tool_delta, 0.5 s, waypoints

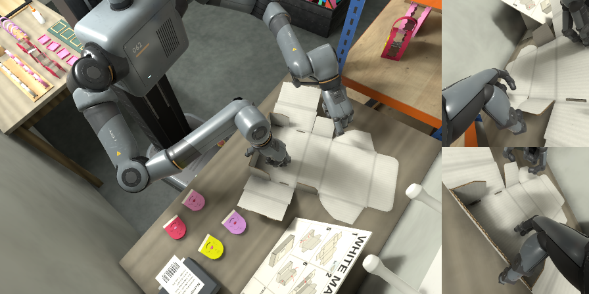R 23 830 399, -36 93 3, 93 36 -11, 96, tips 17 -10 122, 29 104 124, 6 106 125, -13 40 67. L 256 814 494, 18 98 -5, -30 10 95, 29, tips 18 -15 108, 27 -78 109, 6 -44 75, -13 -40 67. Base. Camera 869, -13 87 47, 99 15 0

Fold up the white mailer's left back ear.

R501501515506501499499t500502500i500502499m500501501r500500500 L540450501500500499499t502500500i500500500m500500500r500500500 B500500499
